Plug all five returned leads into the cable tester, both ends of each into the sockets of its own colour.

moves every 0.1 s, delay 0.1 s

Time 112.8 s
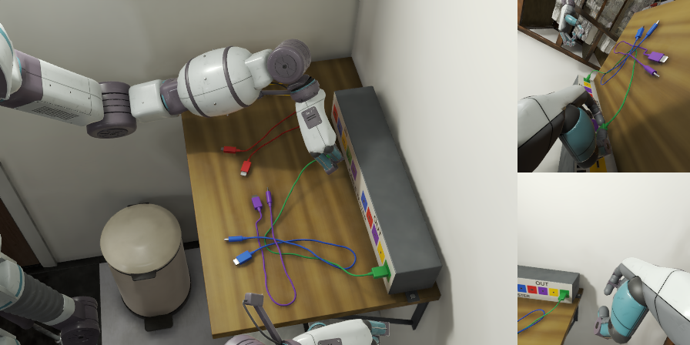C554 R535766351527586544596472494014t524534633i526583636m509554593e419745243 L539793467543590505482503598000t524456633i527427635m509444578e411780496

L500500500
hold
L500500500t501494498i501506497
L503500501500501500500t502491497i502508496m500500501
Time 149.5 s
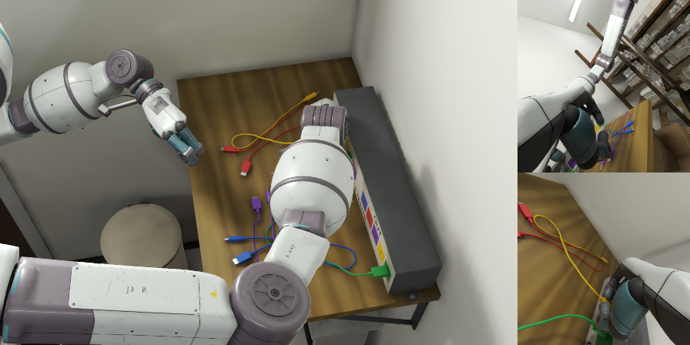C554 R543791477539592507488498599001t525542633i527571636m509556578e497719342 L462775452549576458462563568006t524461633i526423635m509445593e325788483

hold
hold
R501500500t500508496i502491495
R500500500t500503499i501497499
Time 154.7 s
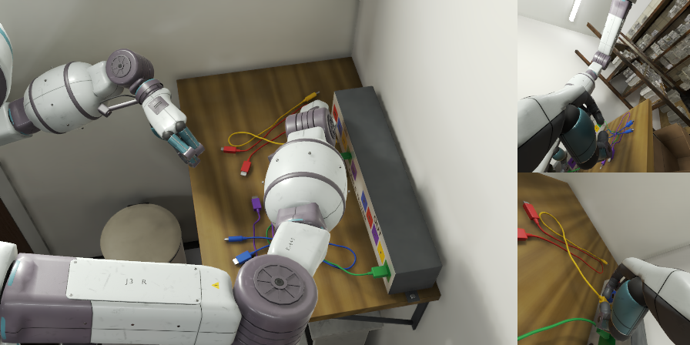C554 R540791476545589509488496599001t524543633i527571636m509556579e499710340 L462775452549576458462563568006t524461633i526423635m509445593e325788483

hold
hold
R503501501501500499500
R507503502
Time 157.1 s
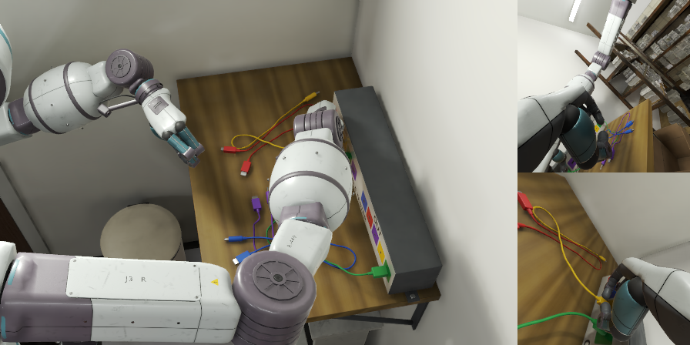C554 R544792477546588510488495599000t523543633i528571636m509556578e499711342 L461775452550576458462563568006t524461633i526423635m509445593e325788483

R506500501
hold
hold
hold
R502501500t501511495i501490495
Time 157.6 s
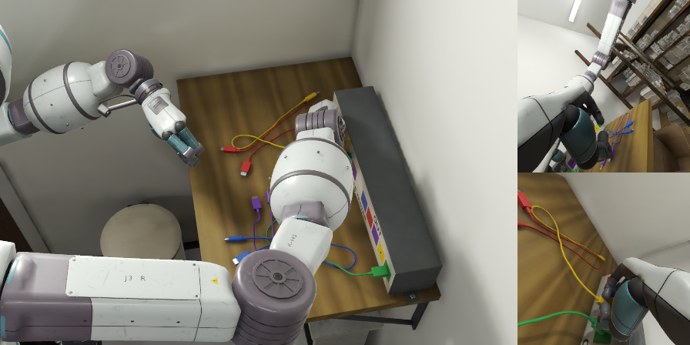C554 R545791477546588510488495599001t524542633i528571636m509556578e499710342 L461775452550576458462563568006t524461633i526423635m509445593e325788483

R500500499t500499500i500499500
Ri500501500
R499500500499500500500
R496501499496500500500t500498500i500502500e502491507
R493502499491499499500t500498500i500502500e503486513
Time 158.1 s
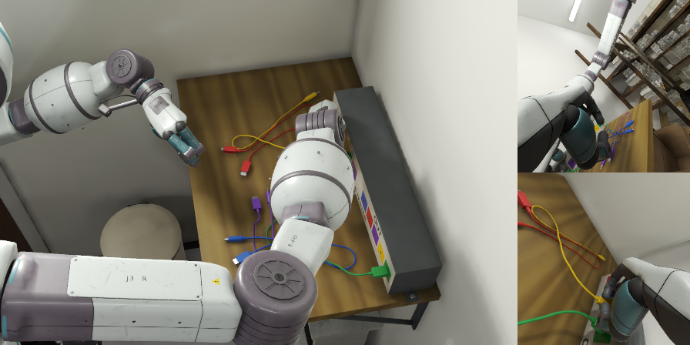C554 R545791477546588509488496599002t524542633i528571636m509556578e499709342 L462775452549576458462563568006t524461633i526423635m509445593e325788483

R490503499488498499500t500496500i500504500e502484519
R488505500486498500500t500498500e501485522
R491503500488499500500i499503500m500499502
R493503500490500500500i499502500m500498508
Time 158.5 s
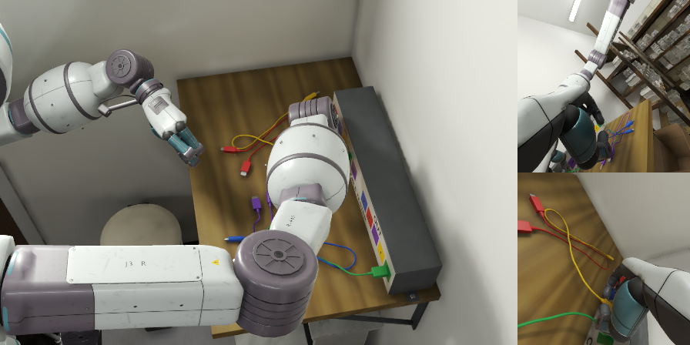C554 R541793476546589497486511598006t524539633i528575636m509556578e500704348 L462775452550576458462563568006t524461633i526423635m509445593e325788483

R497501499t500501500m500498509
Rm500499509
Rm500500507
hold
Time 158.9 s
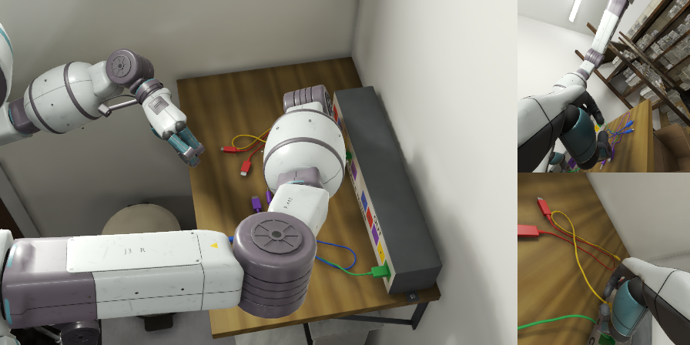C554 R539793476546588489486519597006t524539633i527577636m509554587e500702352 L462775452549576458462563568006t524461633i526423635m509445593e325788483

R500500500t500502500i500498500m500500503
R500503500500499500500t500505500i500494500
R500505500
Rt500504500i500494500
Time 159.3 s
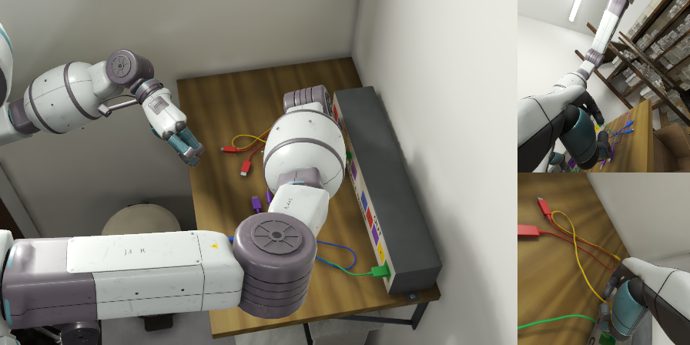C554 R539794476546588489486519597003t524541633i527575636m509554592e500702352 L462775452549576458462563568006t524461633i526423635m509445593e325788483

Rt500503500i501494500
Rt500503500i501494500
Rt500503500
R500498500t501503498i501495497
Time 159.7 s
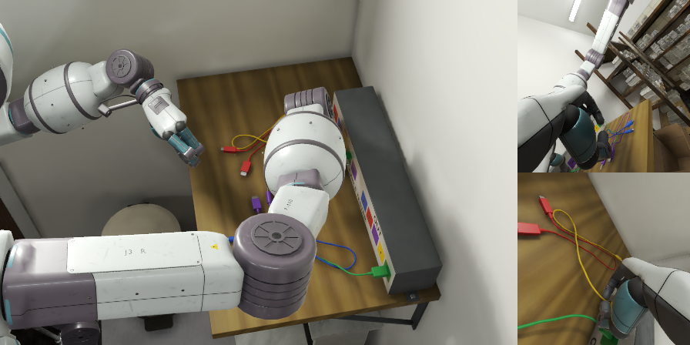C554 R539795476546588490485519597000t524545634i528567637m509554592e500703352 L462775452549576458462563568006t524461633i526423635m509445593e325788483

R501496500t501512494i502488493m500500497
R502497500t503519489i504481487m500499496
R504499500t503520489i504480487
R506500501m500500496
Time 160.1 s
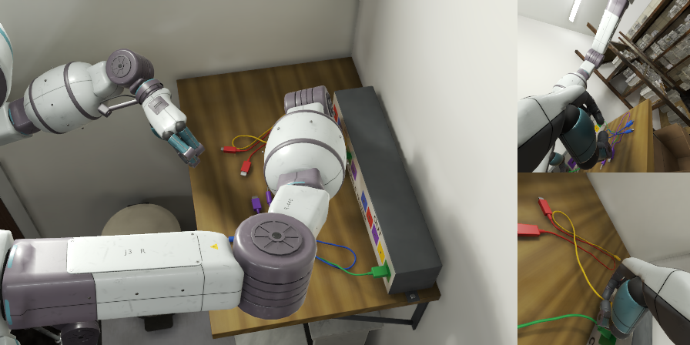C554 R539794476546588490485519597000t524547633i528565635m509554590e500702352 L462775452549576458462563568006t524461633i526423635m509445593e325788483

R508500501i504482488m500500496
R509500501m500500496
R510501501t502518491i503484490m500500496
R512500500t501515493i503486492m500500496
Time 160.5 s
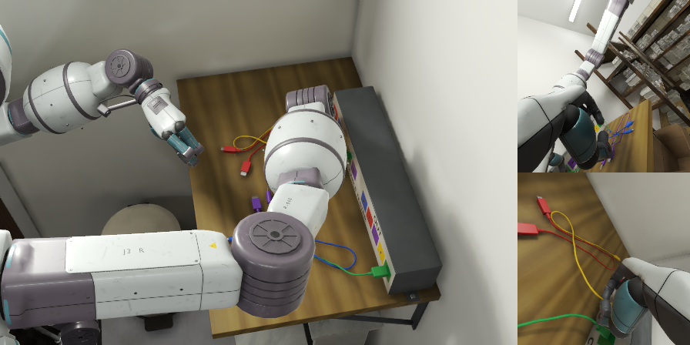C554 R540793476546588490485519597000t525548632i528564635m509553585e500703353 L461775452550576458462563568006t524461633i526423635m509445593e325788483

R514500500t500513494i502489493m500501497
Rt500510496i502491495m500502499
Rt500508497i501493497m500501501
hold
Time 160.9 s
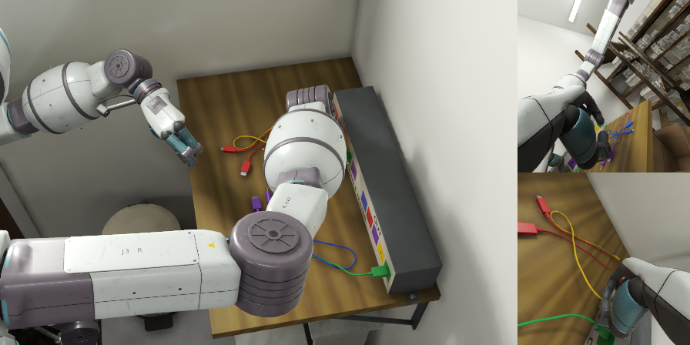C554 R540793477546588490485519597000t526547632i529564635m509554581e500703353 L461775452550576458462563568006t524461633i526423635m509445593e325788483

Ri500491495m500500502
Rt498510496m500500502
R509502499
R504501499t497505497i500496496m500500503
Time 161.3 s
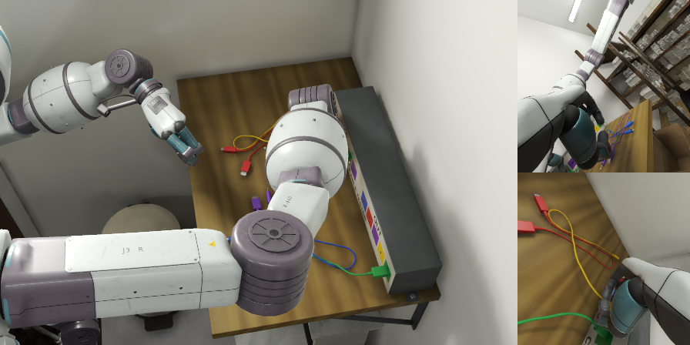C554 R541793477546588490485519597000t528547633i529566636m509555584e500703354 L461775452550576458462563568006t524461633i526423635m509445593e325788483

R500500499t497496500i499506499m500499506
R498499499t497490501i498513500m500500507e501495500
R498498499t498488501i498514500m500500506
R497495500t498489501
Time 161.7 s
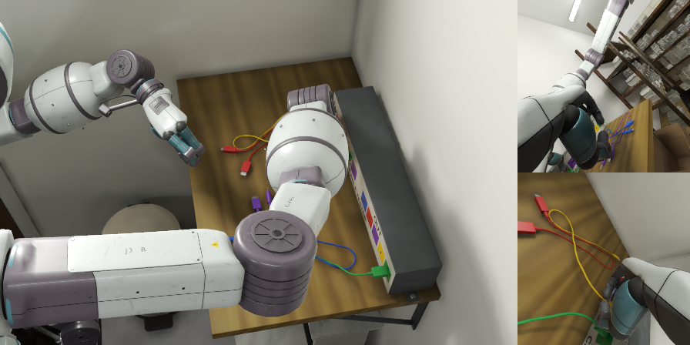C554 R541793476547588490485519597003t525541633i527575635m509554590e500702353 L462775452549576458462563568006t524461633i526423635m509445593e325788483

R496492500t499496500i499504500
R493485502
R490480506500500501500t500501500
R491477519501500505500i500499500
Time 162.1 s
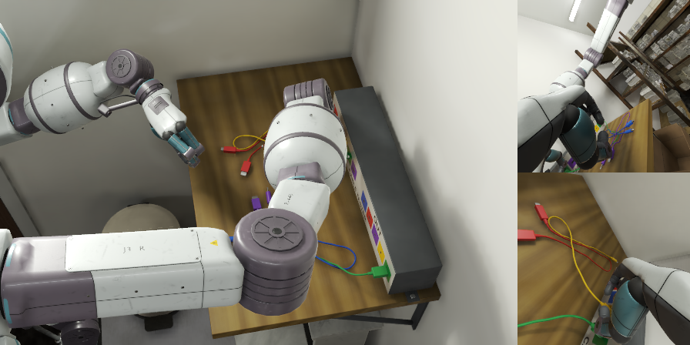C554 R538787478546588490485519597013t524535633i526581635m509554592e500699353 L462775452549576458462563568006t524461633i526423635m509445593e325788483

R494478534503500509500
R498485546505499511500t500501500e492507537
R500495552505499511500e487518545
R501504554505500511500e480534549
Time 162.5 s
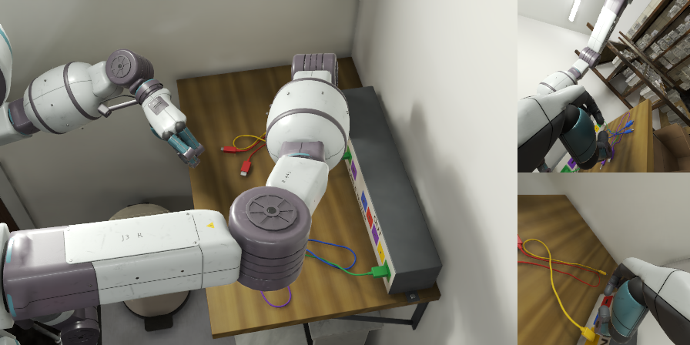C554 R536781492535594495483512598012t524535633i526580635m509554592e499699361 L462775452549576458462563568006t524461633i526423635m509445593e325788483

R499511553505500512500
R497516551506500511500
R496518548506500510500e465519561
R496518539505500508500e465512556
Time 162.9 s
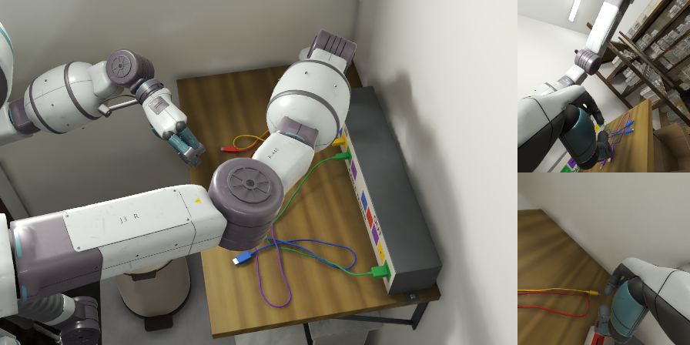C554 R535787516516599503481500598011t524536633i526580635m509554592e485714391 L462775452549576458462562568006t524461633i526423635m509445593e325788483

R497513529503500505500e470506546
R498508515502500502500e482503525
Re494501508
R502499499
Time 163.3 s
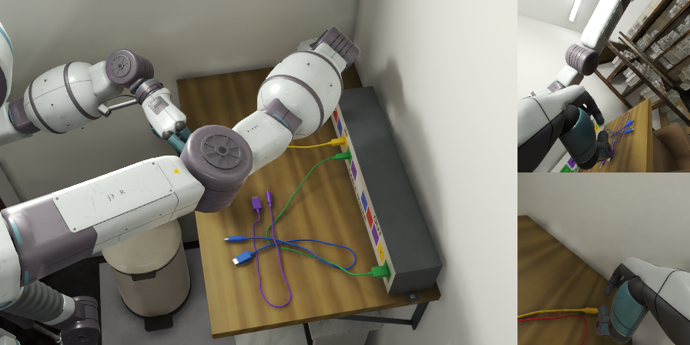C554 R534791525510599506481496598011t524536633i526580635m509554592e477716404 L462775453549576458462563568006t524461633i526423635m509445593e325788483

hold
hold
hold
hold
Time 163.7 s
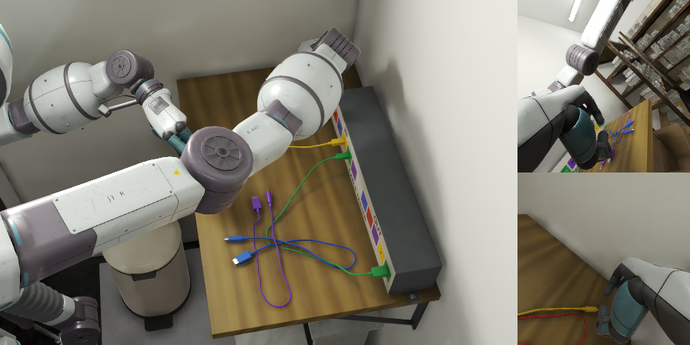C554 R534791524511599506481496598011t524536633i526580635m509554592e477716404 L462775452549576458462563568006t524461633i526423635m509445593e325787483

R500499501
hold
hold
hold
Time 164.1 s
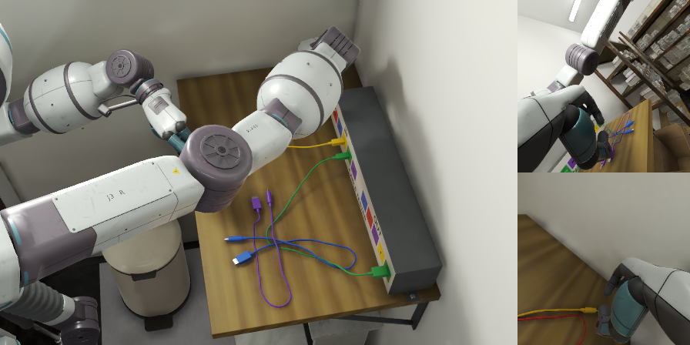C554 R534791525511599506481496598011t524536633i526580635m509554592e477715404 L462775452549576458462563568006t524461633i526423635m509445593e325787483

R498506497
R496512494
R495518493
R495518495
R496517497
